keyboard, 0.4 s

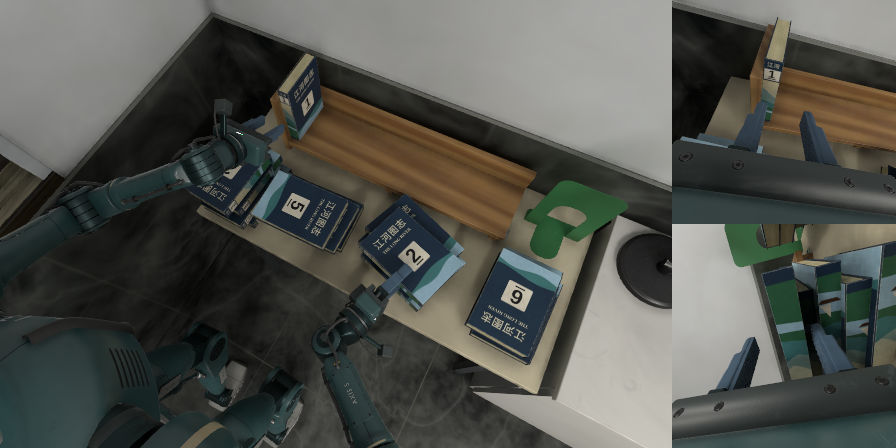R 86 818 211, 73 10 68, -7 100 -7, 62. L -192 706 525, 42 50 76, 87 0 -49, 40. Base. Camera 1695, -6 92 38, 100 7 0

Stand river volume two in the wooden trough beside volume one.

R> d2 w2 x40
